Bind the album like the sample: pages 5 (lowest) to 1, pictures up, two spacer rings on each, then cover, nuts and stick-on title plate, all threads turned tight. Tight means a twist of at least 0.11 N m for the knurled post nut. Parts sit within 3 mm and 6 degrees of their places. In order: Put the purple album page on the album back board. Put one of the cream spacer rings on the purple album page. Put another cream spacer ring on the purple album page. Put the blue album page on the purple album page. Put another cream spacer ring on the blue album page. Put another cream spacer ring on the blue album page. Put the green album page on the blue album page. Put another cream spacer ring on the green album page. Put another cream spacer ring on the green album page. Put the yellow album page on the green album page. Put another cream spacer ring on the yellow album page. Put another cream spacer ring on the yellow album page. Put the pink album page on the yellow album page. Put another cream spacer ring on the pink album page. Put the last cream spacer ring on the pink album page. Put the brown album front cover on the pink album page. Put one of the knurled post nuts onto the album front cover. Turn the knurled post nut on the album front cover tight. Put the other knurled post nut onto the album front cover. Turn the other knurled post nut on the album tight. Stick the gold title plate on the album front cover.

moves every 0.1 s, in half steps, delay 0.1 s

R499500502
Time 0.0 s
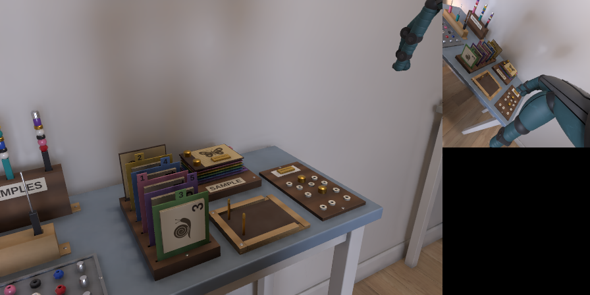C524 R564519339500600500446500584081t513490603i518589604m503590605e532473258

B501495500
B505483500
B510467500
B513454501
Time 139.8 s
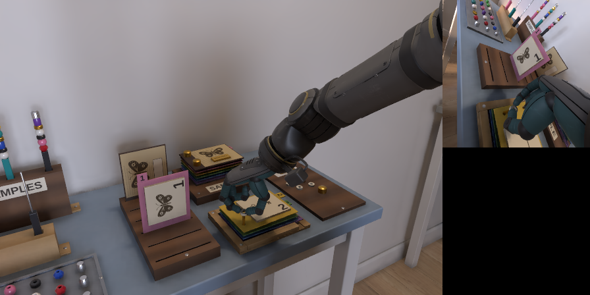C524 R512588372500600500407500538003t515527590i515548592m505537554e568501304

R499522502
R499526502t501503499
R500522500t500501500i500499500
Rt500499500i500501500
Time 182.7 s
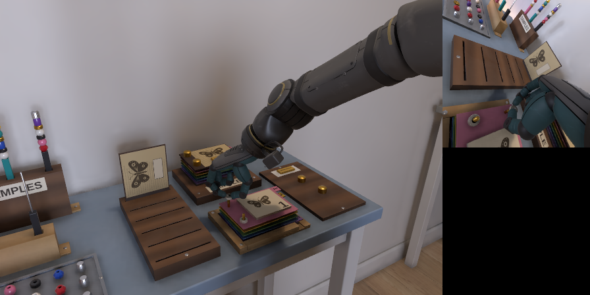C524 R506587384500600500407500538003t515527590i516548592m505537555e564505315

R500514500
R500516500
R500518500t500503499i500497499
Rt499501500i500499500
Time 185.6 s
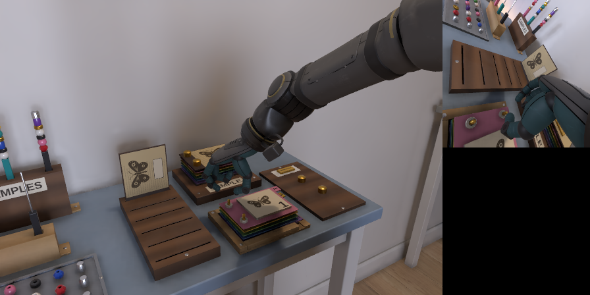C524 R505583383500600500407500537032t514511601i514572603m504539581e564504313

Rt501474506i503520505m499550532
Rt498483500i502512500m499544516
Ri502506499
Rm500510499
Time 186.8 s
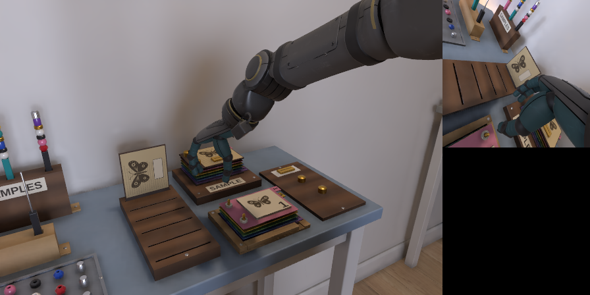C524 R494571389500600500419501559043t513514605i518570605m503568605e556503312

R377420554502554501500t500509500i500488500m500488500
R378432555502554501500t500503500i500490500m500495500
R385450553502552501500t500502500i500495500m500495500
R402472545502546501500t500500499i500499500m500499500
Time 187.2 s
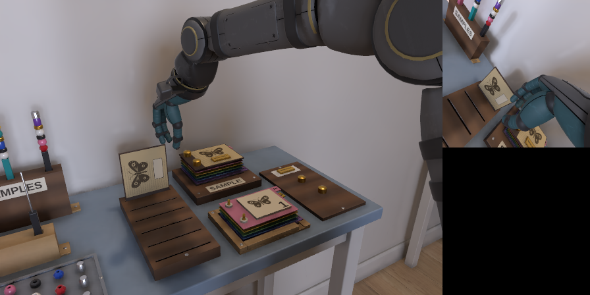C524 R474559397500600499441501580024t513522605i518557605m503559605e543509319

R424494533502534501500t500505498i500498499m500497499
R451506522502520501500t500501500i500498500m500498500
R475508512t500502500i500498500m500499500
Rt500504500i500497500m500499500
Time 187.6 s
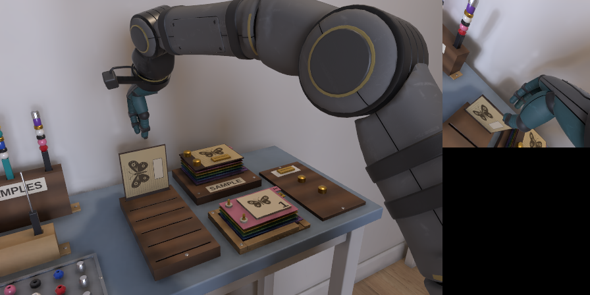C524 R464559402500600500454500589020t513524604i518556605m504556605e534515324

Rt500499500i500499500
R502500501500500500500
Ri500501500
hold
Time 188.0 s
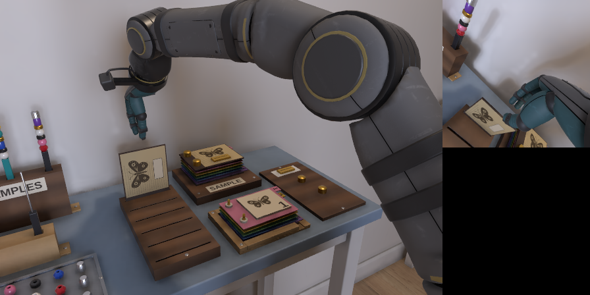C524 R464559402500600500454500589020t513523604i518555605m504555605e533516324

R500502500
R500514500
R501528498
R503542499
R503548499
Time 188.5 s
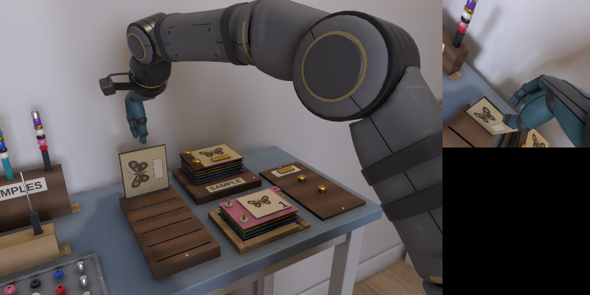C524 R463563402500600500454500589020t512523604i518555605m504555605e533515324

R502548501
R500542500
R500526500
hold
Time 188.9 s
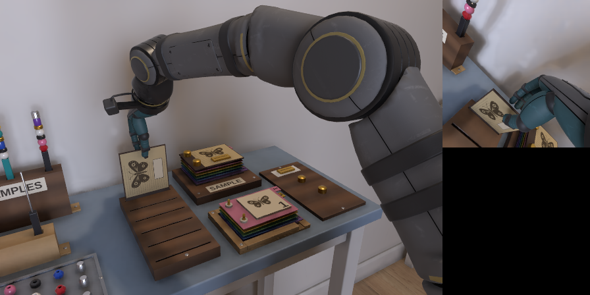C524 R464570402500600500454500589020t512523604i518555605m504555605e533516324

hold
R502500501t500502500i500498500m500498500
Rt500504500i500496500m500496500
Rm500496500
Rt500503500i500496500m500496500
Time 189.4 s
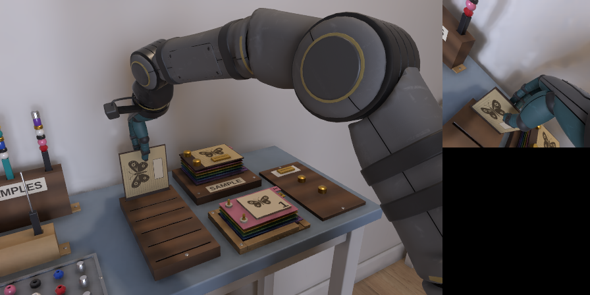C524 R464570402500600500454500589014t513526604i518552605m504552605e533516324

Rt500503500i500496500m500496500
Ri500496500m500496500
Rt500503500i500495500m500495500
Rt500503500i500495500m500495500
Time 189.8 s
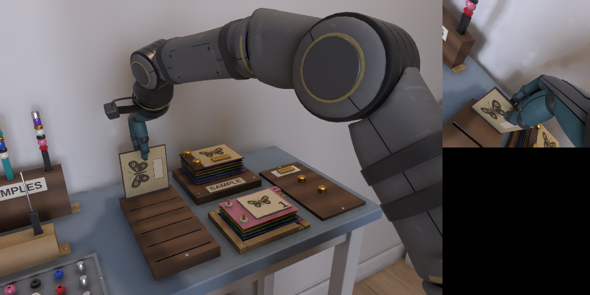C524 R464570402500600500454500589006t513529604i518548605m504547605e533516324

Rt500503500i500495500m500495500
Rt500503500i500496500m500496500
Rt500499500i500498500m500500499
Rt500504499i500497499m500499499
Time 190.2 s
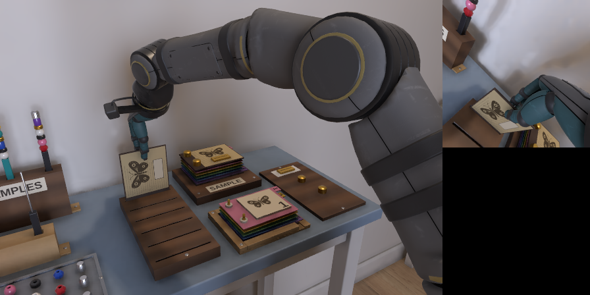C524 R464570402500600500454500589002t513530604i518543606m503544605e533516324

Rt501509497i499495497m500498498
Rt501511496i499495497m500497499
hold
Ri500494498m500496499
Rt501509497
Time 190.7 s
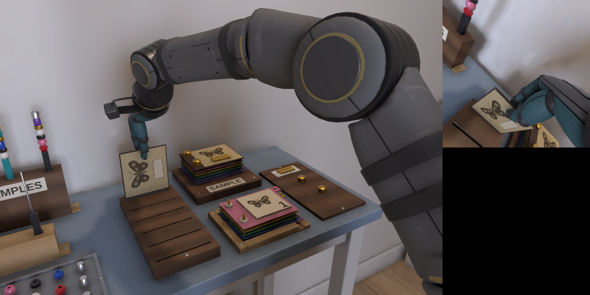C524 R464570402500600500454500589000t513532604i518543605m503543605e533516324

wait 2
R500480500
R502462501
R513450502
R531454504498502499500
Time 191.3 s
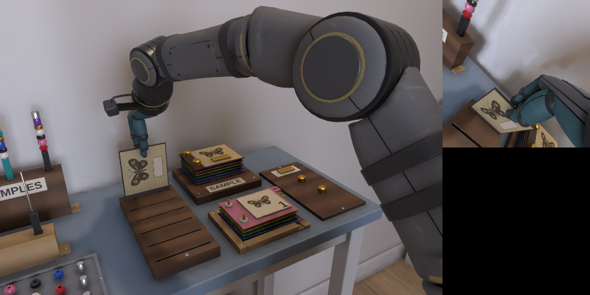C524 R464567402500600500454500589000t513532604i518543605m503543605e534515324

R551464503492508502500
R566472499482518505500
R572484493469530510500
R574490490459540514500
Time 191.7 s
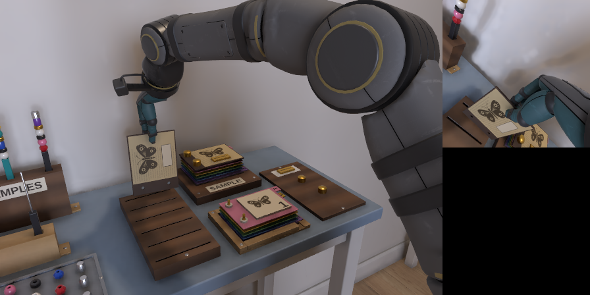C524 R471561402498600495459504591000t513532604i518543605m503543605e538512322

R574498487452546514500
R575502485451548515500
R577506482451548515500
R579510479451548515500
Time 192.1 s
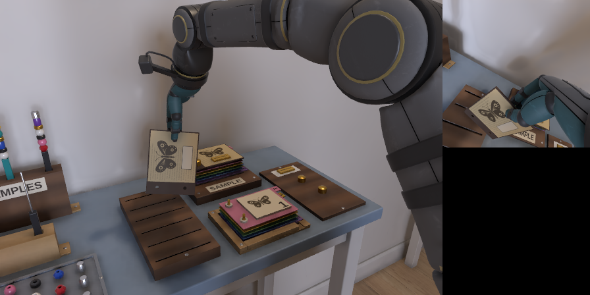C524 R485561398483593468484529594000t513532604i518543605m503543605e543511323

R582514478451548515500
R582516478451548515500
R583520477451546515500
R583522477451546515500e543496505
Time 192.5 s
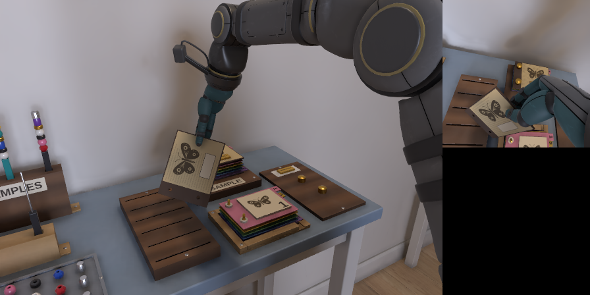C524 R496563395467582453504551586000t513532604i518543605m503543605e549510323

R585526478451548515500
R585528478449548514500
R583530481449548514500m501496497
R580532482451548515500
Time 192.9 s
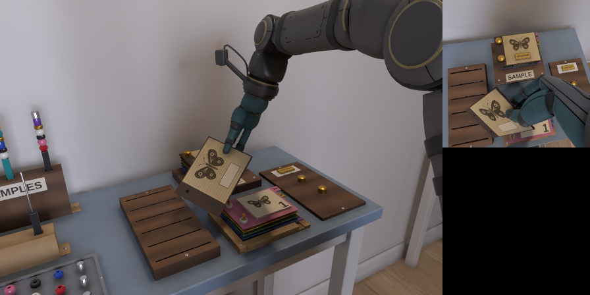C524 R509566390446563444519574565000t513532604i518543605m503543605e555510324

R577534487451548515500
R573536489451548515500
R569538494453544516500
R567538497457540514500
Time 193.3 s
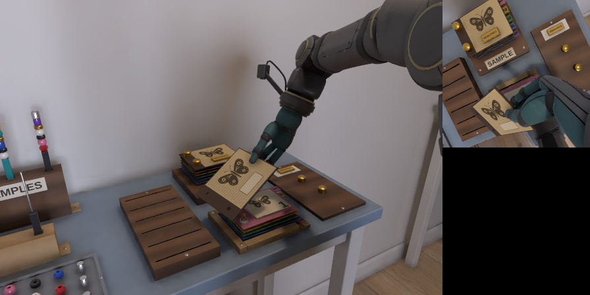C524 R521571388426542447526590535000t513532604i518543605m504543604e561511326

R558536503467530509500
R546532507479520505500
R529522507489510502500
hold
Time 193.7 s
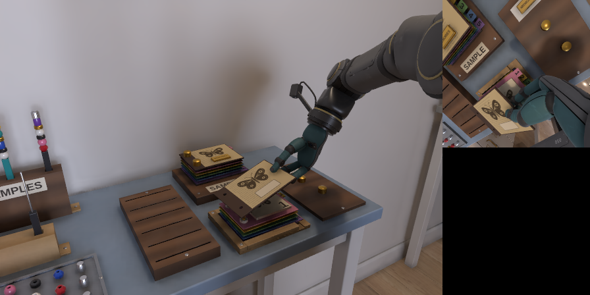C524 R530577389416528455525596514000t513532604i518543605m504543604e565515329

hold
hold
hold
R500504500504500505500
R500508500506502509500
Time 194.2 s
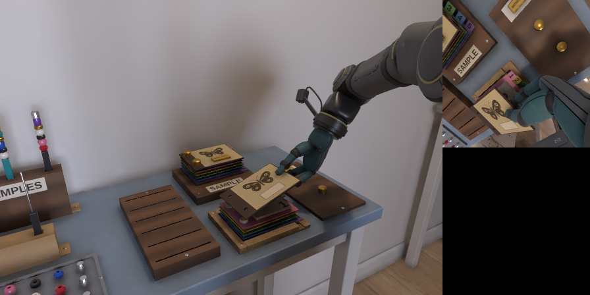C524 R531578389415527455524596513000t513532604i518543605m504543604e565515330

R500512500506502509500
R500512500504502508500
R502512501
R502512501
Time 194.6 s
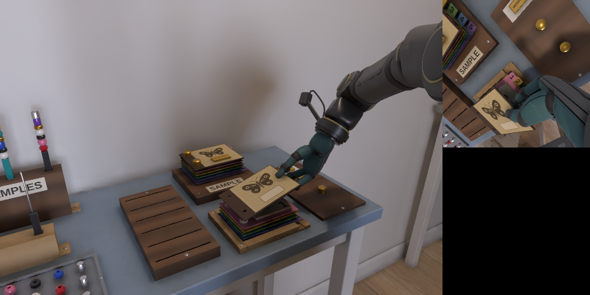C524 R531580389413525457520597515000t513532604i518543605m504543604e566515330

R500514500
R500514500
hold
hold
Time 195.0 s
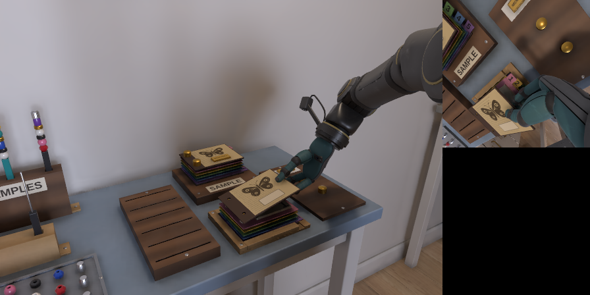C524 R531582389413524457519597515000t513532604i518543605m504543604e567516330

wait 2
R499490502
R499482502m500497499
R500474500
R500476500
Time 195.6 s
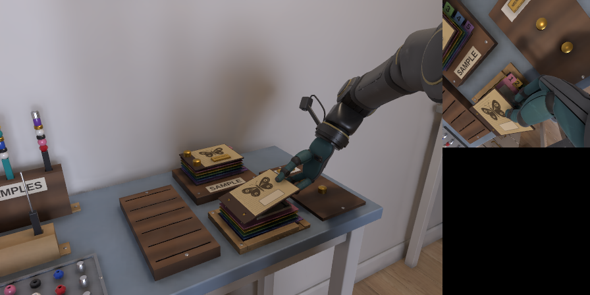C524 R531581389413524457520597516000t513532604i518543605m504543605e566515330

R500482500
hold
R500496500
hold
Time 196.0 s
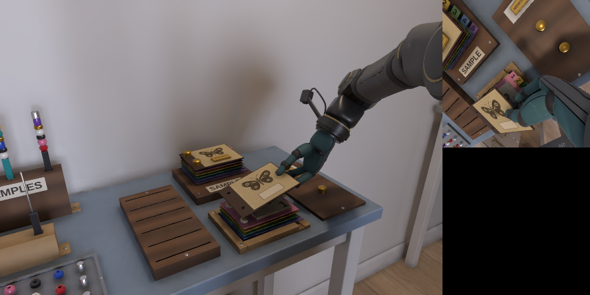C524 R531578389413524457520597516000t513532604i518543605m504543605e566515329

hold
R500504500497498501500
R499510502497496501500
R499516502
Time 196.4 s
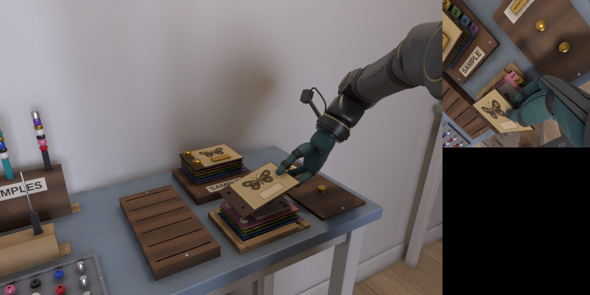C524 R531578389413524456519597515000t513532604i518543605m504543605e566515330

R499516502497496501500
R500518500
R500516500
R500512500
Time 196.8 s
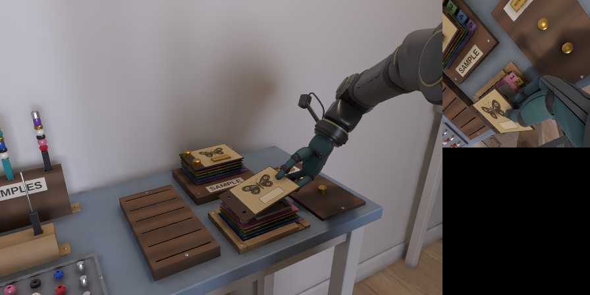C524 R531581389414523454519597514000t513532604i518543605m504543605e566517331

hold
hold
hold
Rt500507498i499495498
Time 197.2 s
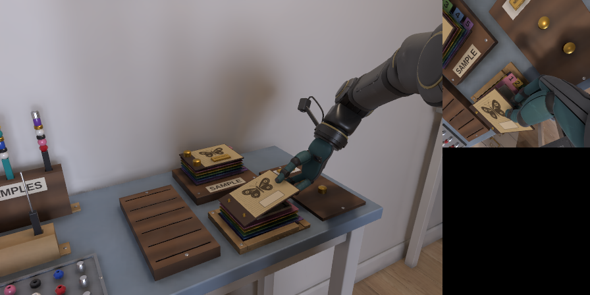C524 R531582389414523454519597514000t513532604i518543605m504543605e566517332

Rt500502499i500498499m500499499
Rt500499500i500501500m500501500
Rt500499500i500502500m500502500
Rt500499500i500502500m500502500
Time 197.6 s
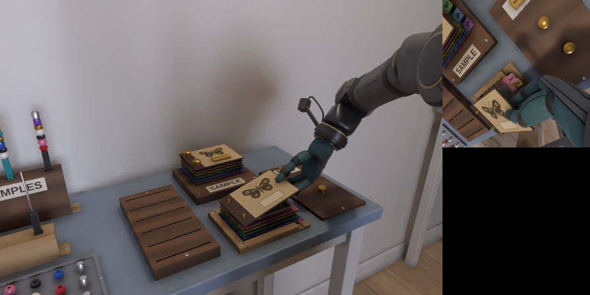C524 R531582389414523454519597514002t513530604i518545605m504544605e567517332

Rt500498500i500503500m500503500
Rt500495500i500506500m500507500
Rt500496500i500507500
Rt500498500i500505500m500505500
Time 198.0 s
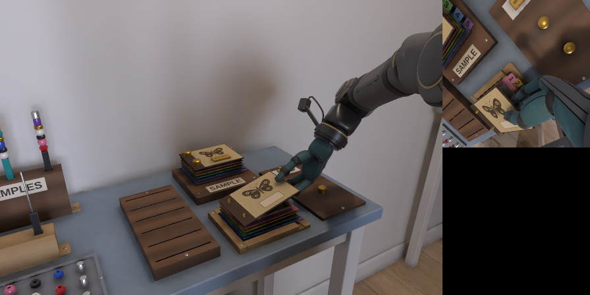C524 R531582389414523454519597514011t513526604i518550605m504550605e567517332

hold
R502500501501500498500
R508498506506500492500
R516498508510500482500
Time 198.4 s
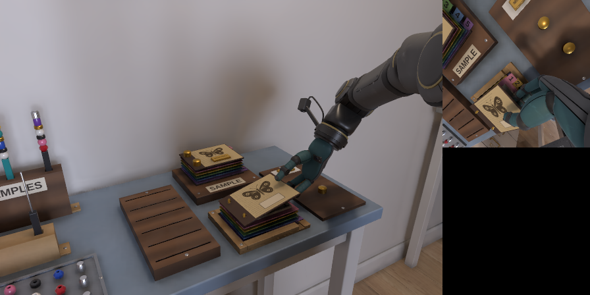C524 R532582390415526455521597515014t513526604i518553605m504552605e566517331

R523498513515500471500m500500501
R527498513518500466500
R529496515519500465500
R528496516518500466500
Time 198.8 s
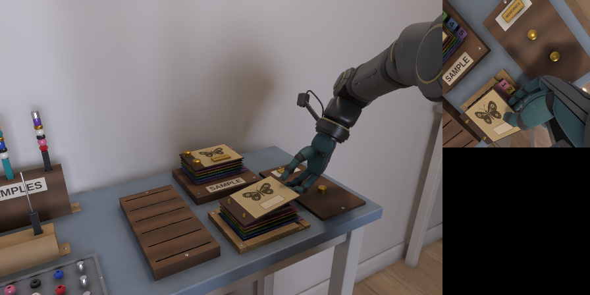C524 R537582392421545458538589524014t513526604i518553605m504552606e564514329

R527496521512500475500
R525498524510498485500
R518500524511486495500
R512502522517472500500
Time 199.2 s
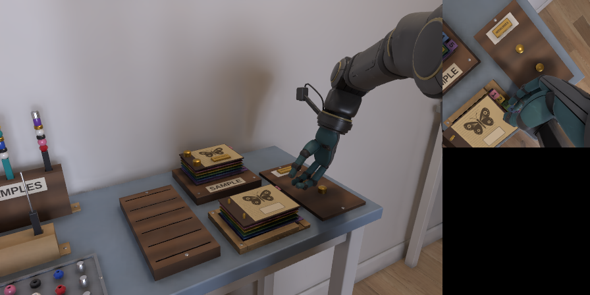C524 R540582395426554460545584530014t513526604i518553605m504552606e563513328

R505500521525458502500
R504502519529450503500
R503502521532446502500
R503502521535444502500
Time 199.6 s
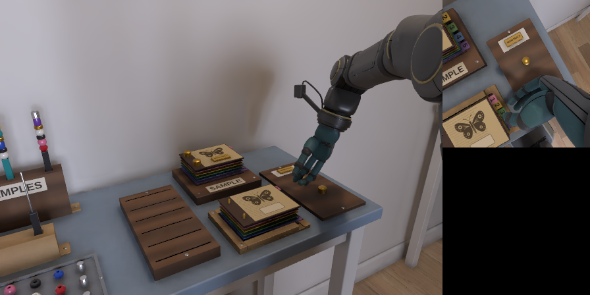C524 R542583398437560450533578553014t513526604i518553605m504552606e564515330

R500502522535444502500
R501502520534444504500
R500502517532444502500
R500502517532448502500
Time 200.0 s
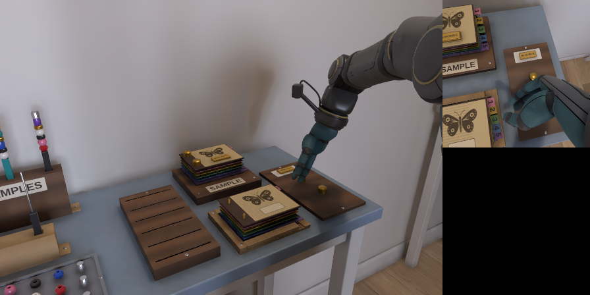C524 R542584402453570445511566574014t513526604i518553605m504552606e565516331

R500500514528456502500
R501500513521466502500
R502500508
hold
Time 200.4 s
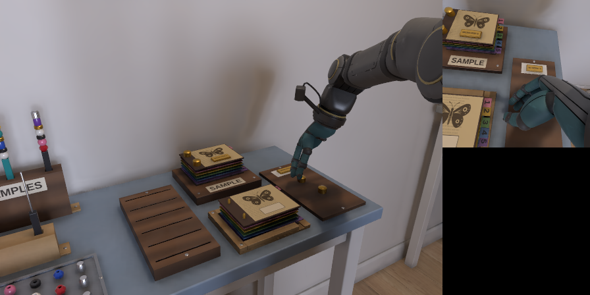C524 R543584404465577446493555583014t513526604i518553605m504552606e566516331

R502500501502498501500
R500500500
hold
hold
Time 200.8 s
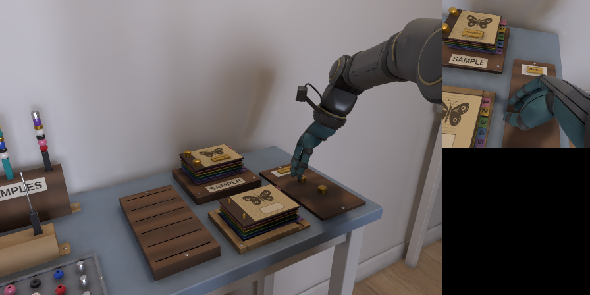C524 R543584404465577446492555583014t513526604i518553605m504552606e566516331

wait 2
Rt500496501i500505501m500503500
Rt499485503i501517503m500512502
Rt500473501i502528501m501523502
Rt500470498i502527498m501527500
Rt501477497i501520496m502526498
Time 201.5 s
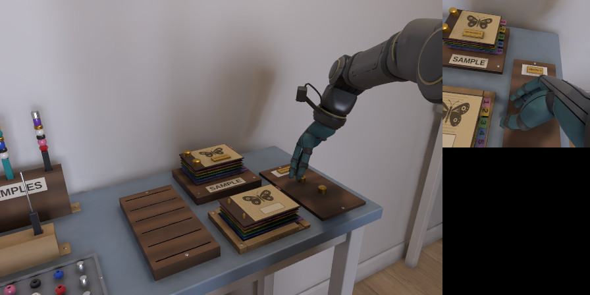C524 R543584404465577446492555583051t512507607i519574608m504569608e566516331

hold
hold
hold
hold
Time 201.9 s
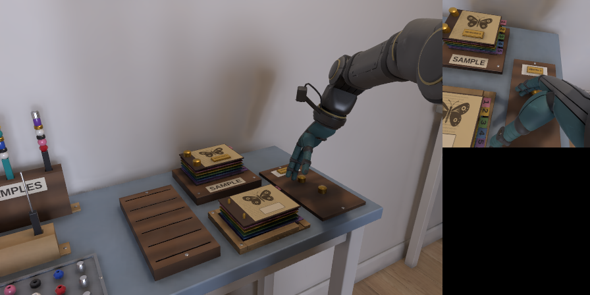C524 R543584404465577446492555583081t513490603i520589604m506589606e566516331

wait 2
R501498503507488500500t500505501i500496501m500498500
R501496506514476500500t500511501i500490501m500493500
R502496511523460501500t500515501i500485501m500488500
R503496514531448501500t499513500i500488500m500489500
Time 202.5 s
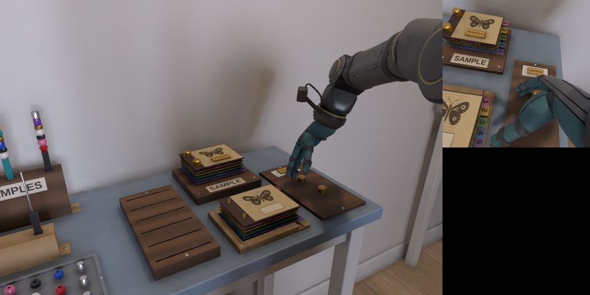C524 R543584404469579447486551585074t513497605i520581605m506585606e567516331

R505500518535440502500t499512500i500489500m500489500
R505500521537438503500t500512500i500489500m500488500e528512505
R508502524537438503500t500512500i500488500m500488500
R509504526537438503500t500505500i500495500m500488500
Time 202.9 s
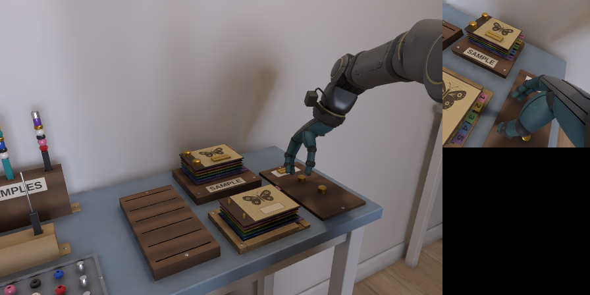C524 R544584407484588456457534583043t513512605i520567606m506570606e570518331

R511504527538438504500t500503500i500495500m500494500
R511506527538438504500t500500499i500499500
R511506527538438504500t500504499i500496499m500499499
R511504527537436503500t500501500i500499500m500497500
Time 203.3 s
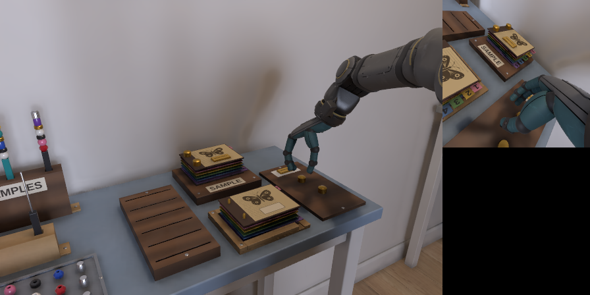C524 R546585412495596472429516568032t513517604i520561605m506562606e575521333

R510504524537438503500i500499500m500498500
R509504523535440502500t500504500i500497500m500496500
R508504520531450501500t500501500i500499500m500499500
R509502518523462501500i500501500
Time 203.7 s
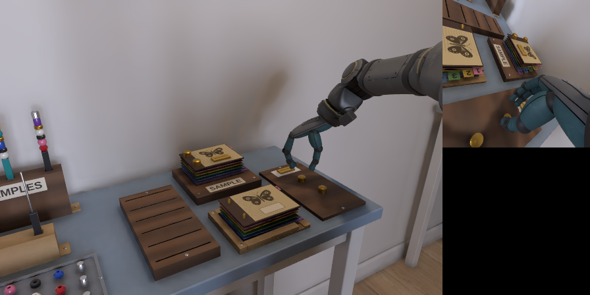C524 R548586417500600492409503541026t513520604i520558605m506559605e578526336

R507502512513478502500m500501500
Ri500501500
hold
hold
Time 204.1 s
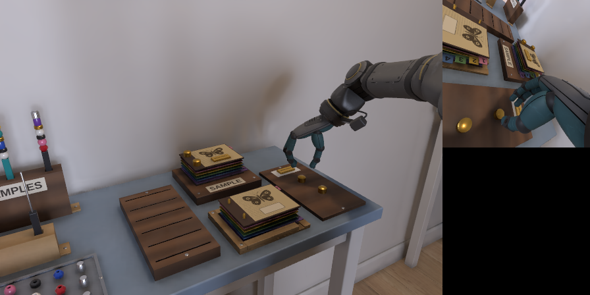C524 R549587419500600500404500529028t513519604i520560605m506559605e579528337

R500500500500500500500
hold
R500506500
R497518501
R497530501
R497536501
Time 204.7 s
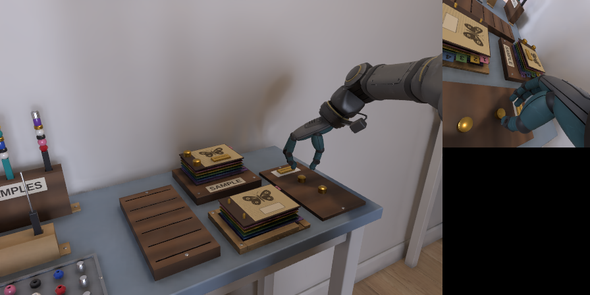C524 R549589419500600500404500529028t513519604i520560605m506559605e579529338

R500534500
R500532500
R500526500
hold
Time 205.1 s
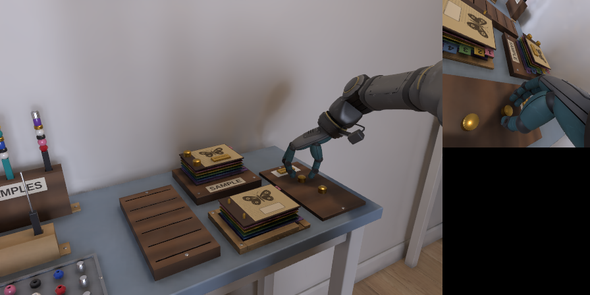C524 R549595419500600500404500529028t513519604i520560605m506559605e580531339

R500506500
hold
Rt500504500i500495500m500495500
hold
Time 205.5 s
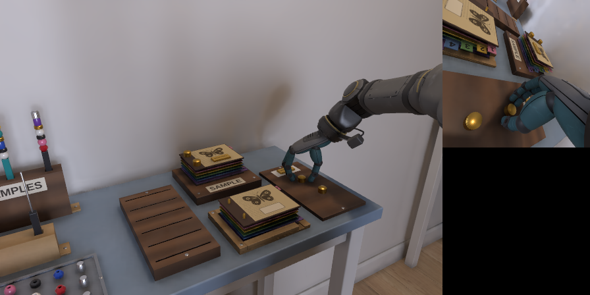C524 R549595419500600500404500529026t513520604i520559605m506558605e580531339

Rt500504500i500495500m500495500
Rt500504500i500495500m500495500
Ri500495500m500495500
Rt500503500i500495500m500495500
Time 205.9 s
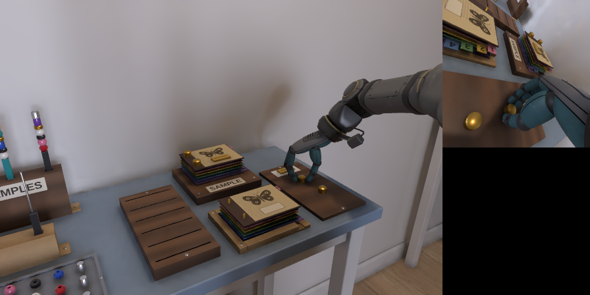C524 R549595419500600500404500529015t513525604i520552605m506552605e580531339

Rt500504500i500495500m500494500
Rt500499500m500500499
Rt500504499i500498499m500498499
Rt501509498i499498499m499497498
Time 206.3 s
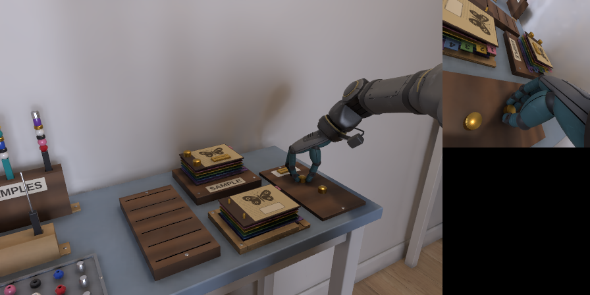C524 R549595419500600500404500529013t513524605i520549606m506550605e580531339

Rt501513496i499497498m499495498
Ri499496498
Rt501511497i499494498m500494498
Ri499493498
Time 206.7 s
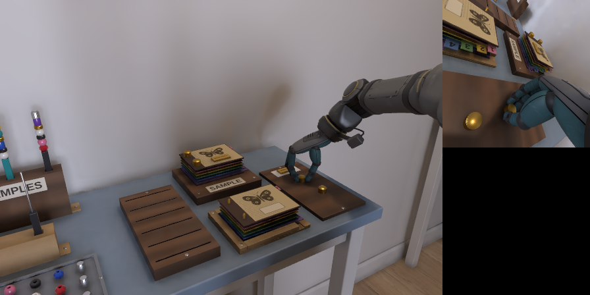C524 R549595419500600500404500529011t513527604i520550605m505550605e580531339

hold
Ri499494498
hold
hold
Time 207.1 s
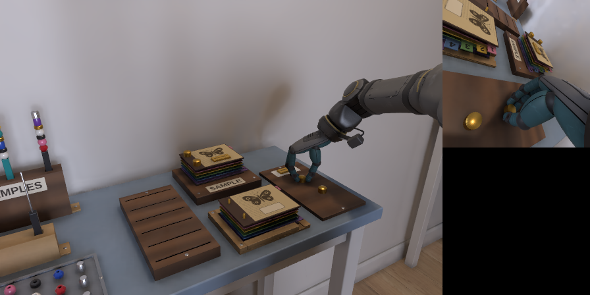C524 R549595419500600500404500529011t513526604i520549605m505549606e580531339

R498482499500496500500
R495466497500490500500
R489454488500474500500
R480456477500456500500
R470462465500440500500
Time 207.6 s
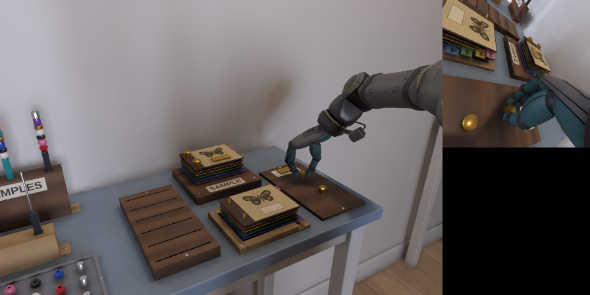C524 R548590418500600500402500521011t513526604i520549605m505549606e579531339

R464466457500432500500
R457468449500430500500
R451470443498430499500
R443474438498428499500
